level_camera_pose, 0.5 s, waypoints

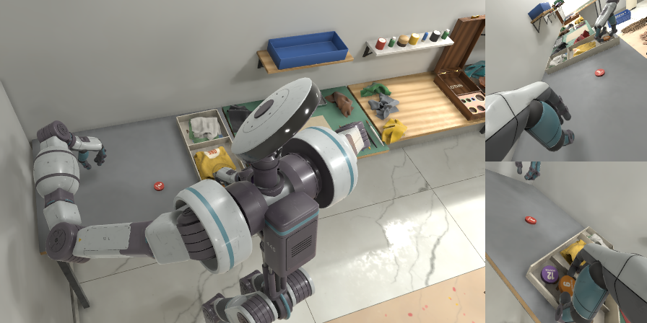R 76 1510 1017, -3 100 2, -59 -3 80, 22, tips 24 29 133, 25 87 135, 8 55 85. L -469 1424 1055, -4 100 -4, -74 -6 -67, 22, tips 21 -37 153, 30 -79 155, 6 -79 154. Base. Camera 1531, 8 78 61, 99 -10 0
R519878504497600502441497580022t500500500i500500500m500500500 L383856514496600496426494433022t500500500i500500500m500500500 B500500500

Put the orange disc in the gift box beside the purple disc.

R519877505498600503440496580023t500499500i500501500m500500499 L383856514496600496426494433023 B500501500
